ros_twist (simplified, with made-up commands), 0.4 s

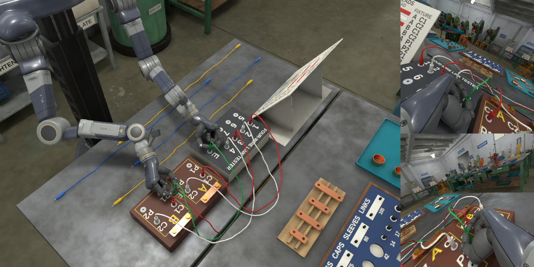R 722 -157 72, 80 29 -53, 40 -91 10, 1, tips 20 36 106, 19 57 107, 6 45 63, -10 43 55, -22 42 50. L 713 36 97, 61 -59 -53, -70 -71 -2, 1, tips 19 -35 106, 19 -57 107, 6 -45 63, -10 -43 55, -22 -42 50. Base. Camera 1149 -499 1058, -42 46 -78, 74 67 -1

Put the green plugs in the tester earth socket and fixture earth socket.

right_twist: {linear: {x: 0.001, y: -0.001, z: 0.005}, angular: {x: 0.00, y: 0.00, z: 0.00}}
right_gripper: {position: 0.004}
right_thumb: {thumb_x: 0.005, thumb_y: -0.049, thumb_z: 0.024}
right_index: {index_x: -0.009, index_y: 0.047, index_z: 0.029}
right_middle: {middle_x: 0.000, middle_y: 0.000, middle_z: 0.000}
right_ring: {ring_x: 0.000, ring_y: 0.000, ring_z: 0.000}
right_little: {little_x: 0.000, little_y: 0.000, little_z: 0.000}
left_twist: {linear: {x: 0.000, y: 0.000, z: 0.007}, angular: {x: 0.00, y: 0.00, z: 0.00}}
left_gripper: {position: 0.004}
left_thumb: {thumb_x: -0.001, thumb_y: 0.048, thumb_z: 0.024}
left_index: {index_x: -0.011, index_y: -0.046, index_z: 0.028}
left_middle: {middle_x: 0.000, middle_y: 0.000, middle_z: 0.000}
left_ring: {ring_x: 0.000, ring_y: 0.000, ring_z: 0.000}
left_little: {little_x: 0.000, little_y: 0.000, little_z: 0.000}
cmd_vel: {linear: {x: 0.000, y: 0.000}, angular: {z: 0.000}}
